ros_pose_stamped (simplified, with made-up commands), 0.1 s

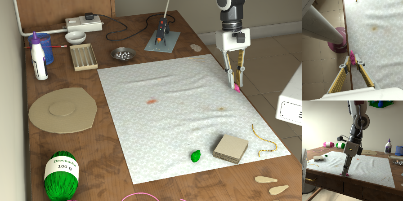R 337 16 24, -21 16 -97, 63 78 -1, 17. Camera -101 1271 805, 44 -71 -55, -86 -51 -2
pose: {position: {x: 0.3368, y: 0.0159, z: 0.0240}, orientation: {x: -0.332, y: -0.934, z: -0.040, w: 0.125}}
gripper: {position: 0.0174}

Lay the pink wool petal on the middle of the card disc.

pose: {position: {x: 0.3368, y: 0.0159, z: 0.0377}, orientation: {x: -0.332, y: -0.934, z: -0.041, w: 0.124}}
gripper: {position: 0.0159}
